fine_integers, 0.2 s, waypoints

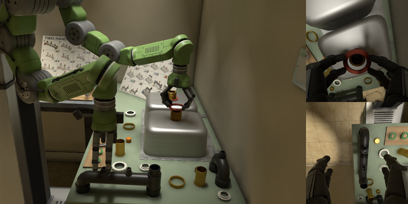R 313 -336 176, 0 0 -100, 0 100 0, 126, tips 18 -74 147, 18 74 147, -18 74 147, -18 -74 147. L 566 15 189, 1 0 -100, 93 -37 1, 52, tips 18 34 138, 18 -34 138, -18 -34 138, -18 34 138. Base. Camera 422 -1030 637, 4 92 -38, 100 -2 5
31338,-33632,17647,-4,-31400,-30,12610,1842,-7383,14668,1842,7364,14674,-1842,7364,14674,-1842,-7364,14674,56578,1509,18865,25930,17624,100,5198,1845,3416,13778,1842,-3382,13801,-1842,-3391,13794,-1842,3447,13826,0,0,0

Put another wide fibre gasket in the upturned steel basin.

31403,-33609,17619,-2,-31397,-25,12610,1842,-7381,14668,1842,7362,14675,-1842,7362,14675,-1842,-7362,14674,56513,1453,18339,25948,17632,15,3667,1841,2806,13594,1842,-2323,13546,-1842,-2333,13537,-1842,2308,13534,-12,2,0
